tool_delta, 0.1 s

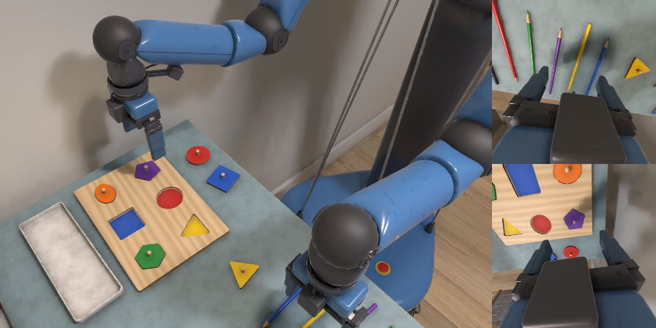R -205 591 580, 0 100 0, -66 0 75, 94. L 115 636 249, 0 100 0, -70 0 72, 94. Camera 1477, 0 76 65, 100 0 0

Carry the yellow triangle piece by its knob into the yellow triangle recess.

R500500500 L504533494500500482460
